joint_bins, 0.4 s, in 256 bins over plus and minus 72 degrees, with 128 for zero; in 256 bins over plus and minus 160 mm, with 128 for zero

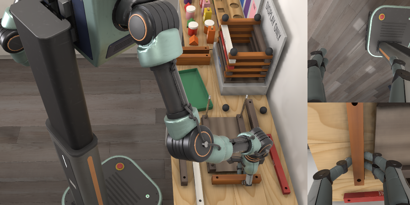R joints -16 38 74 42 -62 -61, 286 -505 837, 0 0 -100, 64 77 0, 21, tips 0 -21 146, 12 18 147, -12 17 147. L joints -41 8 68 13 -27 84, -1 300 707, 0 0 -100, 0 -100 0, 126, tips 0 75 145, 12 -74 147, -12 -74 147. Torso joints 945. Base. Camera -398 -762 2044, 43 47 -77, 75 -66 1

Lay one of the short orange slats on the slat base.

125 131 133 130 127 132 6 128 151 116 128 111 120 128 112 120 128 128 128 128 128 128 255 128 128 128 128 128 128 128 128 128 128 128 128 128
